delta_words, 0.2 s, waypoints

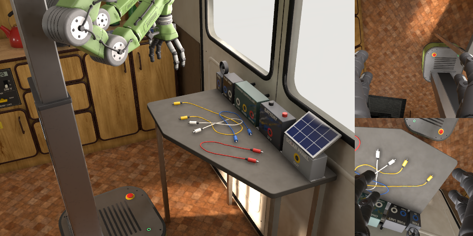R -71 535 1335, 0 100 0, -73 0 68, 111, tips 18 -64 147, 18 64 147, -18 64 147, -18 -64 147. L -176 575 1745, 0 100 0, 44 0 -90, 126, tips 18 74 147, 18 -74 147, -18 -74 147, -18 74 147. Base. Camera 802, -3 51 86, 100 6 0

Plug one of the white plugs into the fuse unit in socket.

R right 34 down 13 near 19 ccw 30 close 25t500510500i500483500m500483500r500517500 L down 1 B500500500
